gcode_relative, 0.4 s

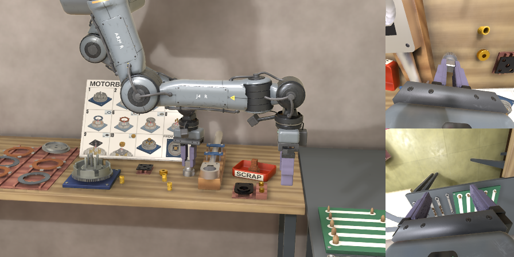R 505 -243 217, 0 0 -100, 0 100 0, 94. L 199 271 46, 0 0 -100, -97 23 0, 18. Base. Camera 425 -1711 775, -10 95 -29, 99 11 0

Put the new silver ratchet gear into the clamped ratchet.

T2 G91 G1 X0.2 Y-0.6 Z35.3 A0.0 B0.0 C0.0 S0.4
